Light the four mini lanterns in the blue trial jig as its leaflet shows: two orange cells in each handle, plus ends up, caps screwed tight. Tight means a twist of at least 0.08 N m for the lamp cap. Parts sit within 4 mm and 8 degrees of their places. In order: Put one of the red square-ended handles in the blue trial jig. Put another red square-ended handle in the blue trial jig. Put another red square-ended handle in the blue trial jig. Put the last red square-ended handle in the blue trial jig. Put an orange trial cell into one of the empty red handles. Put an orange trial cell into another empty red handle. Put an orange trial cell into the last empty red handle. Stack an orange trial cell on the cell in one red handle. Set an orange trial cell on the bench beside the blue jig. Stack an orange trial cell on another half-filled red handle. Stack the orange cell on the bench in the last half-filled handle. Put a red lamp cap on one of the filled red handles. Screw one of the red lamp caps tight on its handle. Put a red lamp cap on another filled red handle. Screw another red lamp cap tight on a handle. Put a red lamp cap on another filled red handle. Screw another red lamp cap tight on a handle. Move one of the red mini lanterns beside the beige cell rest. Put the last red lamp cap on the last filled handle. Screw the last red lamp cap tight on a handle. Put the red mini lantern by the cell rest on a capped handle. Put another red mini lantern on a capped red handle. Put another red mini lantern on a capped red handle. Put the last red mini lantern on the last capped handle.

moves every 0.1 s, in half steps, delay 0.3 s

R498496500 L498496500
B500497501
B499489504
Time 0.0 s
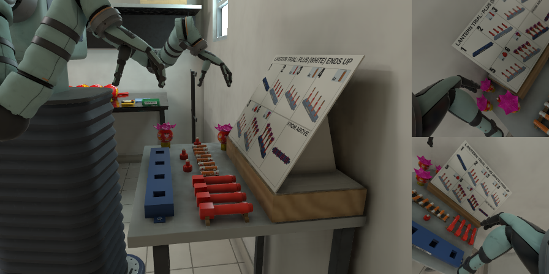C516 R464516405500600500600500494080t513490603i518589604m503589605e403530383 L507526498500600500400500506081t513510603i518411604m503410605e447510558

R498498498 L498498498 B499479507
B499469510
B498460514
B497452517
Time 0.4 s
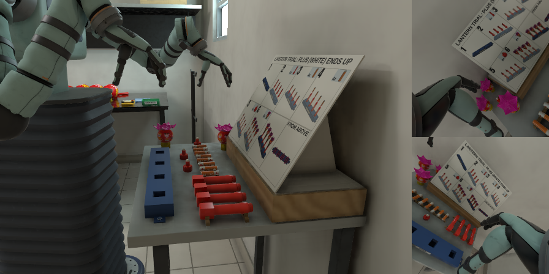C516 R465516404499600500600501495080t513490603i518589604m503589605e403530381 L507526497500600499400500505081t513510603i518411604m503410605e447510557

B497445519
B498439520
B498436521
B497435522
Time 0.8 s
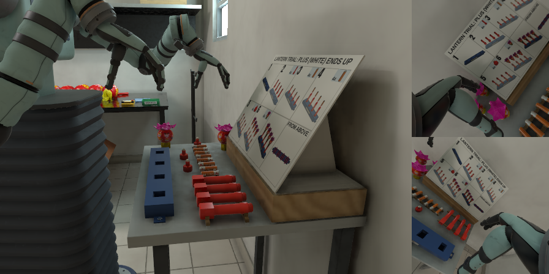C516 R466516388500600500600500500080t513490603i518589604m503589605e405530365 L504526482500600500400500500081t513510603i518411604m503410605e442510542

B497435522
B497437522
B497440520
B498445518
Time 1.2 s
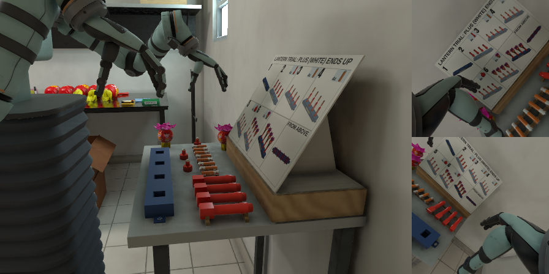C516 R469516365499600500600501506080t513490603i518589604m503589605e410530339 L501526462500600500400500494081t513510603i518411604m503410605e435510518

B498453516
B498461514
B498470511
B499480507
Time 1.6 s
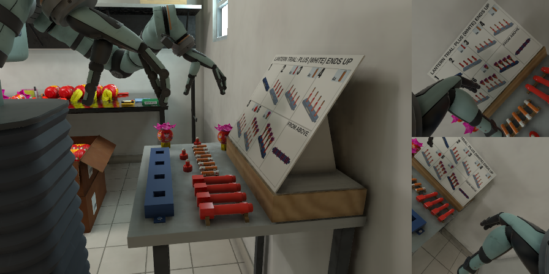C516 R473516345500600501599500512080t513490603i518589604m503589605e417530315 L499526443500600500401500488081t513510603i518411604m503410605e430510495

B500490503
hold
hold
hold
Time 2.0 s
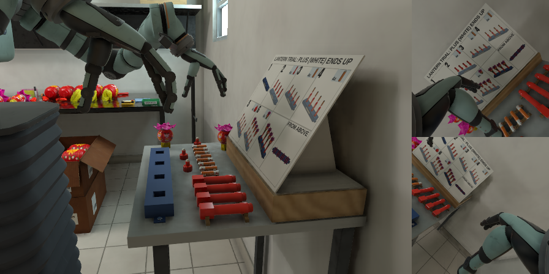C516 R476516336500600501599500515080t513490603i518589604m503589605e421530302 L499526435500600500401500485081t513510603i518411604m503410605e428510484

hold
hold
hold
hold
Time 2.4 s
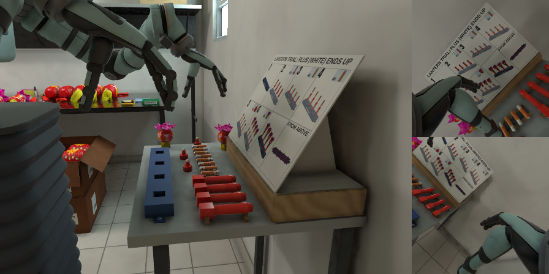C516 R476516337499600500599500515080t513490603i518589604m503589605e421530302 L499526436500600500401500485081t513510603i518411604m503410605e428510483

hold
hold
R498502502e502484458 L498504502
R498516500e505460402 L498518500e501528494
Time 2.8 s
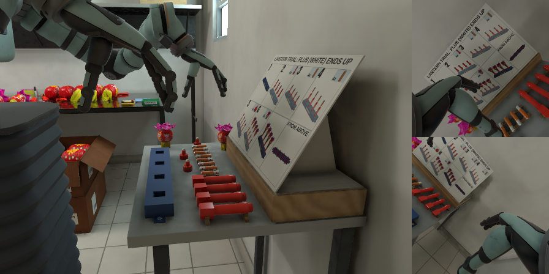C516 R476516336499600500599500515080t513490603i518589604m503589605e421530302 L499526436500600500401500485081t513510603i518411604m503410605e428510483

R498534498e508456390 L498532498e501550490
R502548498502500502500e504506450 L498544498e501560490
R504560500502500504500e496552502 L500550500e501562492
R502558502500500504500e497556510 L500546504500500500500e503558492
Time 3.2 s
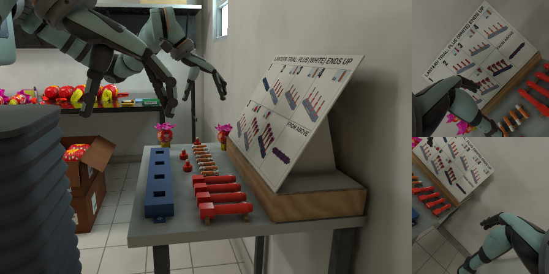C516 R476521337500600499599501515080t513490603i518589604m503589605e422524286 L499531436500600500401500485081t513510603i518411604m503410605e428516482

R500554504500500504500e502550504 L498542504e503556492
R502552502500500504500e504546502 L496538502e505556492
R502550500500500504500e506544501 L496534500500500500500e505556490
R502552500499500506500e506544501 L498534500e505556488
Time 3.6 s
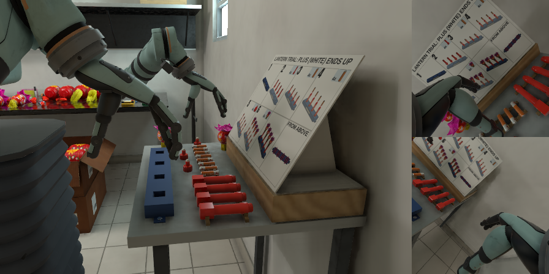C516 R477533337496600500599504515080t513490603i518589604m503589605e421532286 L499541436499600500401499485081t513510603i518411604m503410605e428526481

R502550502e508542501 L498530500e505558484
R500536502500498502500e517534491 L498520500e510558479
R498514502e517516491 L496504500500500498500e506542476
Re508502497 Le501516486
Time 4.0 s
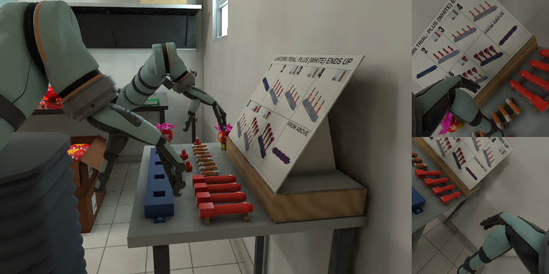C516 R478547337492600499599508515080t513490603i518589604m503589605e422545286 L499551436499600500401499485081t513510603i518411604m503410605e429542478

hold
L496498502
hold
R500500500500500502500
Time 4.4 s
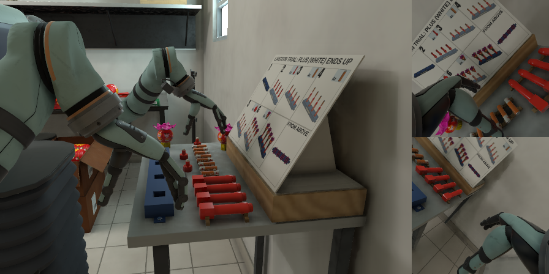C516 R478549337492600499598508516080t513490603i518589604m503589605e424547284 L499551436500600500401500485081t513510603i518411604m503410605e430548475

R500500500502496502500 L498500500502506496500
R500498502502488502500 L496498502505514490500
R505502514504480502500e504514520 L493498507505532484500
R514508527504476504500t500502501i500498501m500498500e513522535 L491502515506548478500t500498501i500502501m500502500
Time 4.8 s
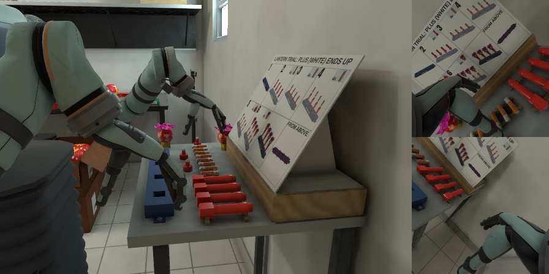C516 R478549337491600499598509516080t513490603i518589604m503589605e424547285 L499551436500600500401500486081t513510603i518411604m503410605e429547475

R530516551504472504500t500507501i500493501m500492500 L485508535500558480500t500493501i500507501m500508500
R544524572506466503500t500511501i500489501m500488500 L479508552493564487500t500489501i500511501m500512500
R552530591506460503500t500513500i500488500m500488500e547528582 L480504568490564495500t500487500i500512500m500512500
R553532601506456503500t500512500i500489500m500488500e552520591 L483496577490560503500t500488500i500511500m500512500
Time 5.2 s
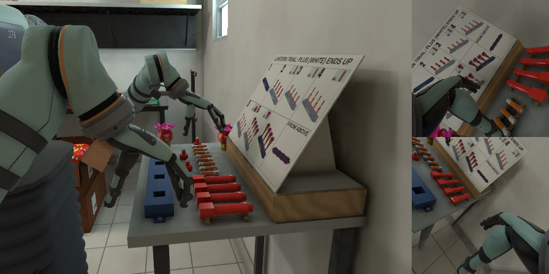C516 R481551341488599501594511532080t513491604i518588605m503588605e425549288 L498552438514599503402513514081t513509604i518412605m503412605e424546485

R551530607506454503500t500512500i500489500m500488500e552512591 L489488581491556509500t500488500i500511500m500512500e475446560
R548528611506452501500t500513500i500488500m500488500e550502591 L491482583493554515500t500495500i500503500m500502500e496446542
R544524614506452499500t500504500i500492500e548494589 L495478582494556522500t501483498i500510499m500505499e524444524
R540522616508452499500t500510499m500498499e547484586 L501474576496560524500t500497500i500503500m500504500
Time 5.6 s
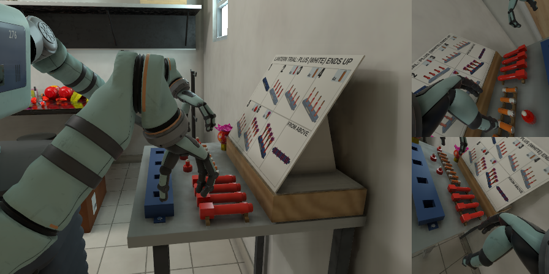C516 R492558362484599500579512560055t513505604i518573605m503573605e435554305 L494553453513599490419517556055t513495604i518427605m503427605e411538505

R538520614508448499500t500499500i500498500m500499500e549474587 L508476563502560526500t500490499i500507499m500506499
R536514612508444499500t500503500i500497500m500497500e557458579 L514476545506556527500t499504500i500499500m500502500
R533506605510440499500t500508499i500493499m500496500e571434562 L511480529506542521500t500503500i500499500
R532498597510436499500t502524494i500484496m500492498e575414559 L507484515505526510500
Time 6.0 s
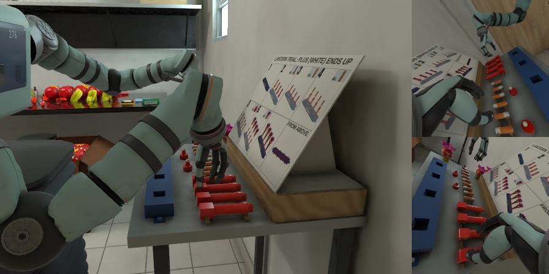C516 R502564387483599499551510585036t513516604i518564606m504564605e447552325 L493549470492599485448508585037t513484604i518435605m503433605e415525511

R527500581510442499500t500501500i500499500m500499500e562414568 L501490506504512504500
R519506562510450499500i500505501e539426576 L498494502
R507512539508468497500m500502501e517454558
R499520516504486496500
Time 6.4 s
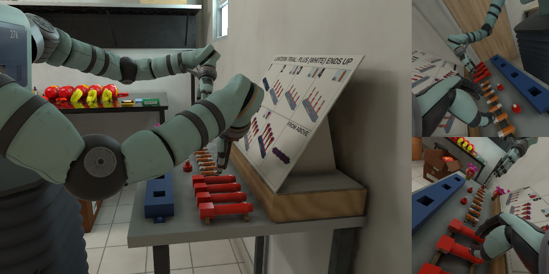C516 R509566410483599496506505600014t514529602i518553604m504559604e461538341 L495546476477597493473501596039t513486604i518435605m503434605e429515507

R498514502
hold
R498496496500500500500
hold
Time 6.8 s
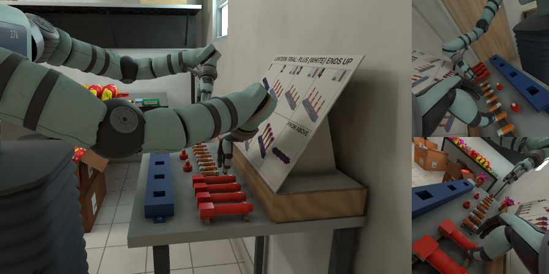C516 R511571418484599497486500599029t513519604i518560605m503561605e466528352 L495546477477597494473500596039t513486604i518434605m503434605e430514507

hold
hold
hold
R496496496 L496496496
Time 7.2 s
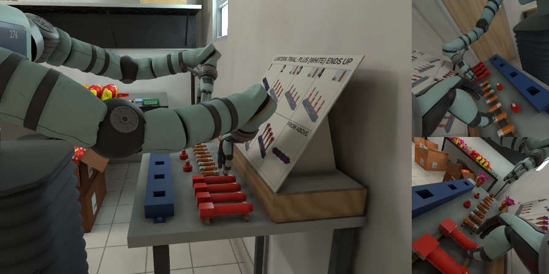C516 R511571418484599497485500599029t513518604i518561605m503561605e466528353 L495546476477597494473500596039t513486604i518434605m503434605e430514507

R495494493 L495494493
hold
hold
hold
R494498499
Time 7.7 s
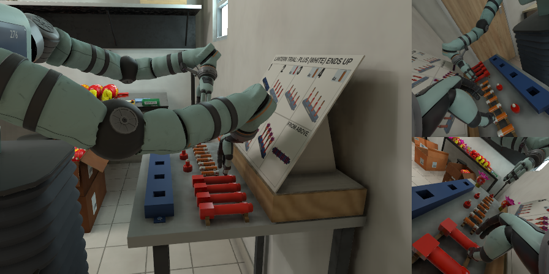C516 R511570418485599497486500599029t513518604i518561605m503561605e466528352 L495546476477597494473500596039t513486604i518434605m503434605e430514507

R492500499502500498500
R492508499
R492518497
R492524497 L498496498
R494524497t500503500i500497500m500498500
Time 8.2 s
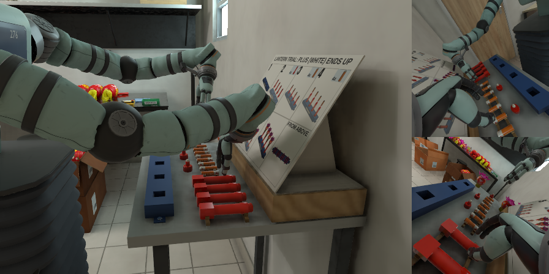C516 R510571418485599498486500599029t513518604i518561605m503561605e465530351 L495546476477597494473500596039t513486604i518434605m503434605e430514507

R494518497t500508500i500492500m500492500
R494510497t500502500i500499500m500499500
Rt500506499i500496499m500498500
Rt500499500i500499500m500496500
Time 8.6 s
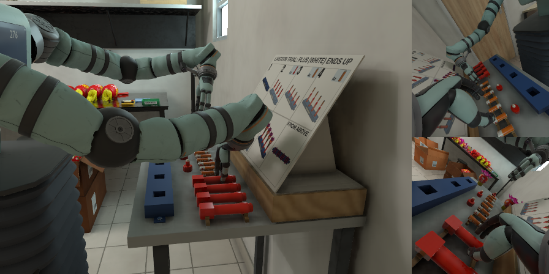C516 R509576418485599498485500599029t513519604i518560605m503560605e464531352 L495546476477597494473500596039t513486604i518434605m503434605e430514507

Ri500500501
Ri500501500m500495500
Rt500504499i500498499m500501499
Rt501510498i500495498m500501499
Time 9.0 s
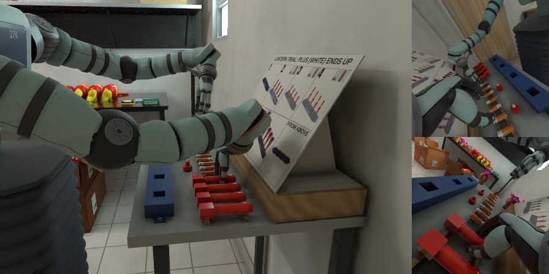C516 R509578418485599498486500599020t513523604i518556605m503556605e464532352 L495546476477597494473500596039t513486604i518434605m503434605e430514507

R498494498i500495499m500500499
R498482498m500498499
R496468500500500498500m500497499
R487456511497500492500t500506499i500495499
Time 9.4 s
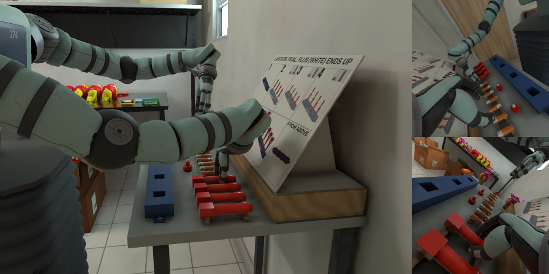C516 R509578418485599498486500599019t513523604i518555605m503555605e464532352 L495546476477597494473500596039t513486604i518434605m503434605e430514507

R477446528493498483500
R464440549489500467500e506492497
R448442566484502450500e517480489
R432452570487502443500e520472498
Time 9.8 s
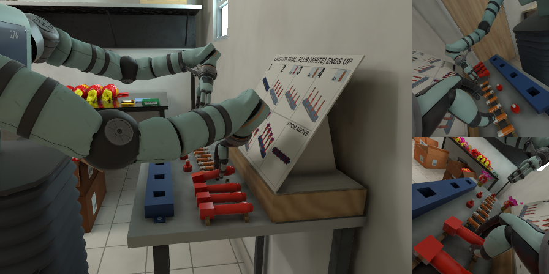C516 R508572419488599497485501599018t513524604i518555605m503555605e464532351 L495546476476597494473500596039t513486604i518434605m503434605e430514507

R421460571493502441500e506480519
R417464571499502442500e490496539
R413468571505500442500e479508550
R416472567509498441500t501508498i499494499m500497500e473514554
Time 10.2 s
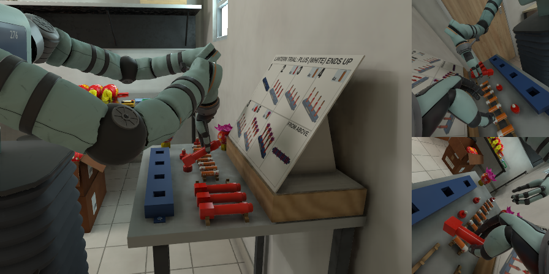C516 R499561432523596487489516598018t513524604i518555605m503555605e467529349 L495546476476597493473500596039t513486604i518434605m503434605e430514507

R420476561513496441500
R423482557515490439500e478500544
R427488552518486437500e496470544
R438500543519482443500e497474536
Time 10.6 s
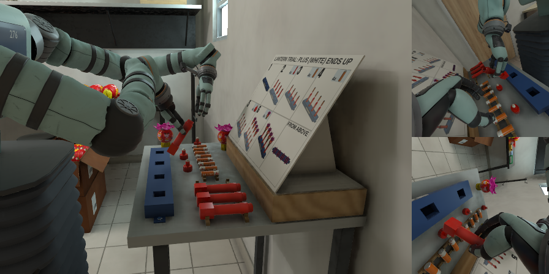C516 R482553448563577489498516599018t513524604i518555605m503555605e463530359 L495546476477597494473500596039t513486604i518434605m503434605e430514507

R451512534516480451500
R468520521509484467500
R483522509504490482500
R494512501503496494500
